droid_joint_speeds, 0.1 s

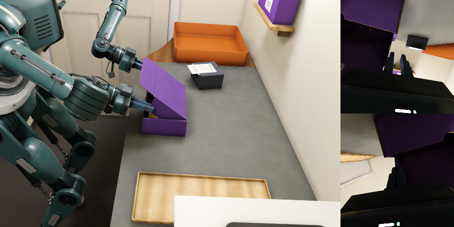R joints 77 30 -125 124 -11 -97 122, 460 -119 112, 95 -4 -31, 5 100 3, 2. L joints 81 34 -125 129 -9 -92 119, 451 120 127, 93 -3 -37, 3 100 -2, 18. Torso joints 394. Base. Camera 474 -954 738, 5 79 -61, 100 -2 7

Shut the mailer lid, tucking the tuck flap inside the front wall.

[-0.01, 0.00, -0.01, -0.01, -0.01, 0.01, 0.01, 1.00, 0.86, 0.46, 0.36, 0.41, 1.28, 0.72, -0.64, 0.98, 0.004, 0.000, 0.000, 0.00]
